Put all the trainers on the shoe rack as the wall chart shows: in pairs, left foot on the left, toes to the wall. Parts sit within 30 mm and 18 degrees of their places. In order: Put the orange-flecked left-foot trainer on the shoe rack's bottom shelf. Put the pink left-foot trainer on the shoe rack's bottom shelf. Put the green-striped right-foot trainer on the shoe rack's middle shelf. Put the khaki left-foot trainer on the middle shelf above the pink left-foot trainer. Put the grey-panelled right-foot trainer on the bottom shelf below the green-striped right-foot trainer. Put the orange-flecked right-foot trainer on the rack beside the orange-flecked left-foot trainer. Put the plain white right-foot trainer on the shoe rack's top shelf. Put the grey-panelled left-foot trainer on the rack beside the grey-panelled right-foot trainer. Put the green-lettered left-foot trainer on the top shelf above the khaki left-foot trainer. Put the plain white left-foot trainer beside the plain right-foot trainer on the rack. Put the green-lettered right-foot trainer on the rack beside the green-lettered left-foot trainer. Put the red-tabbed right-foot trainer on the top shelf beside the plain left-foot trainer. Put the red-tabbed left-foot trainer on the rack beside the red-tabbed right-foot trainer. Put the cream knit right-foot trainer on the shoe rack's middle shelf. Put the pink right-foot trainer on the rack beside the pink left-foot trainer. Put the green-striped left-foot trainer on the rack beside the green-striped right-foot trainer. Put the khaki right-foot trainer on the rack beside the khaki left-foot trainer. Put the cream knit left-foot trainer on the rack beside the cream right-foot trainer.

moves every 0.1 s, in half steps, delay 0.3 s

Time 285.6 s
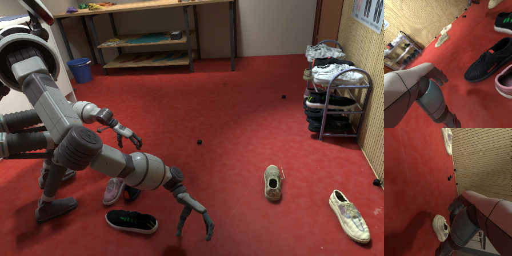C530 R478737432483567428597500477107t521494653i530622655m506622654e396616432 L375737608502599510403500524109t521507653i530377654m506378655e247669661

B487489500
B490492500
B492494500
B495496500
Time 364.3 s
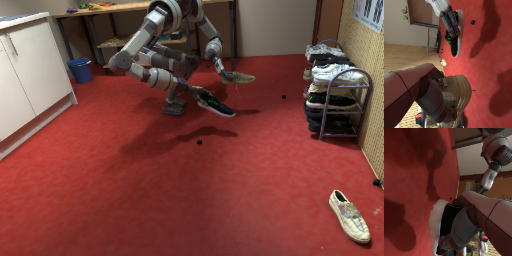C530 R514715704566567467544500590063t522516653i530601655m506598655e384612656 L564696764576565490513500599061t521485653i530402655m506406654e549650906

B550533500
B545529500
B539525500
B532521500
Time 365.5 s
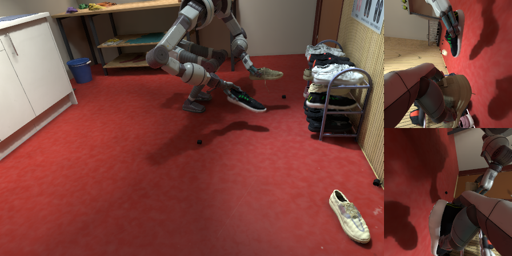C530 R567715711566567467544500590063t522516653i530601655m506598655e438612662 L617696770575565490514500599061t521485653i530402655m506406654e602650913

hold
hold
hold
hold
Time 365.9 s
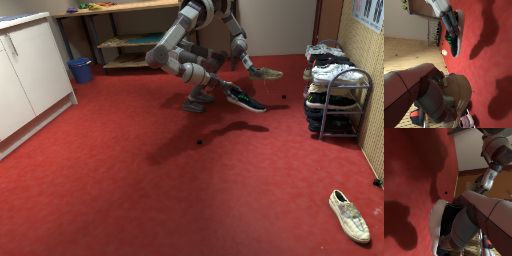C530 R566715711566567467544500590063t522516653i530601655m506598655e437612662 L617696770576565490513500599061t521485653i530402655m506406654e602650913

hold
hold
hold
hold
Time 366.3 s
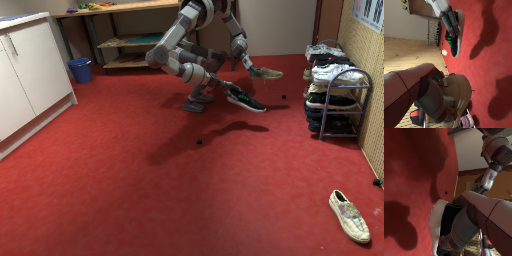C530 R567715711566567467544500590063t522516653i530601655m506598655e437612662 L617696770576565490513500599061t521485653i530402655m506406654e602650913

hold
hold
hold
hold
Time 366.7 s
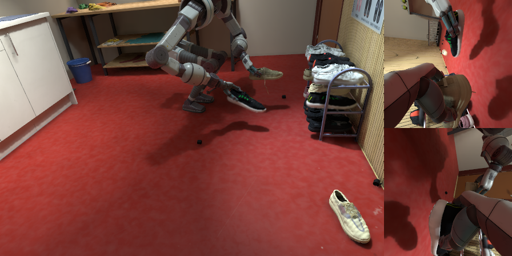C530 R567715711566567467544500590063t522516653i530601655m506598655e437612662 L617696770576565490513500599061t521485653i530402655m506406654e602650913

hold
Rt499526496m500491497
hold
R502498499 L502498499
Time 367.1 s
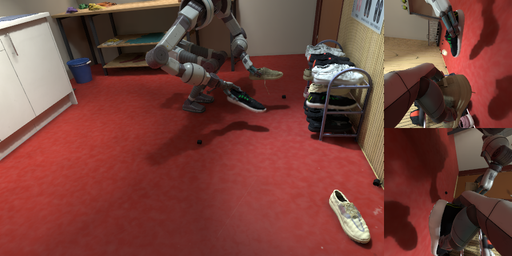C530 R567715711566567467544500590063t522516653i530601655m506598655e437612662 L617696770576565490513500599061t521485653i530402655m506406654e602650913

R513494496498498496500 L514498497
R530488489497496495500 L534498492500500496500
R557480480497492490500 L564500486499502494500
R581472471496488487500 L589500481499502494500e541482488
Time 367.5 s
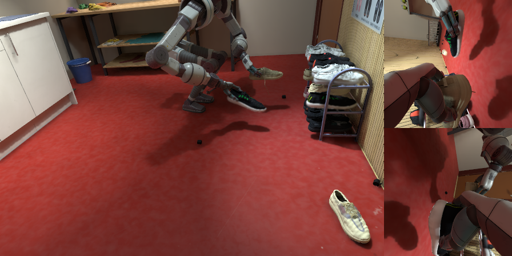C530 R567715711566567467544500590063t521516653i530601655m506598654e437612662 L617696770576565490513500599061t521485653i530402655m506406654e602650913

R595466466496486484500 L603498478499502494500e548478485
R600464464496484482500 L607498478499502494500e547478481
R601464465496484482500 L607498478499500494500e544480480
R601464465496486482500 L603500478e543480479
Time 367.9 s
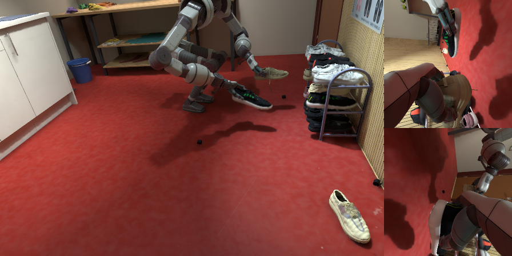C530 R581710706573561470538499592063t521516653i530601655m506598654e446615658 L632696767578562489514500599061t522485653i530402655m506406654e610647910

R601464465497486481500 L601500479
R599464466498486483500 L601500479
R601468465497488486500 L601500479
R601476470498490487500 L601500479
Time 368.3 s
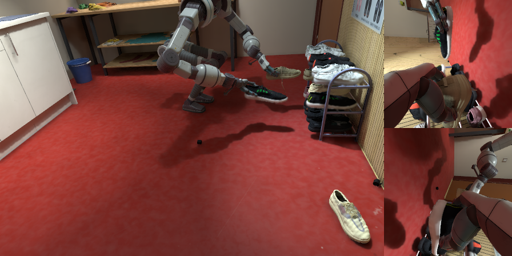C530 R600703700582552476529498596063t521516653i530601655m506598654e455619656 L652696762580559489514499599061t522485653i530402655m506406654e617644906

R601486474498494492500 L601500479e544476471
R600494477 L599500480
R601498479499500498500 L602500481
R600500481 L598502481
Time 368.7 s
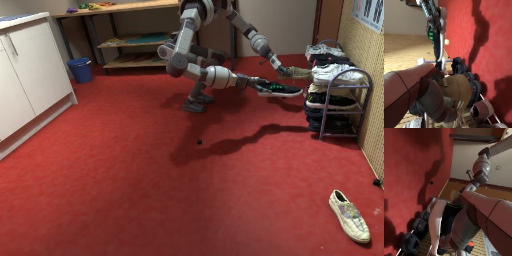C530 R621697693589543484520496598063t521516653i530601655m506598654e468627655 L673697758580559489514499599061t522485653i530402655m506406654e625640901

R599500480 L593502481
R601500479 L584502481500502500500
R599502480 L577504484
R599500480 L567508487499500503500
